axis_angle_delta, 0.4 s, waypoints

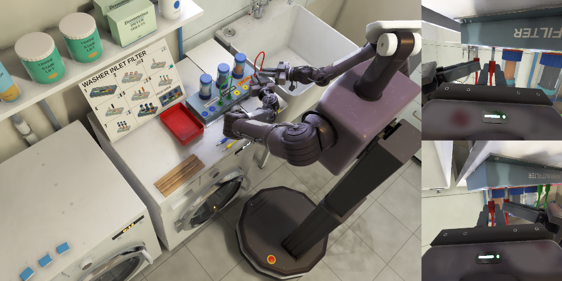R 558 -205 89, 82 51 -26, -53 85 0, 13. L 557 -155 90, 87 -43 -25, 44 90 0, 13. Base. Camera -102 756 1320, 36 -36 -86, -65 -76 5

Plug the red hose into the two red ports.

right position: -0.3 -0.1 -2.6; rotation: -0.37 0.92 -0.14 0.8; gripper: 0.0
left position: -0.3 0.0 -2.5; rotation: 0.54 0.84 0.01 1.0; gripper: 0.0
base: 0.0 0.0 0.0
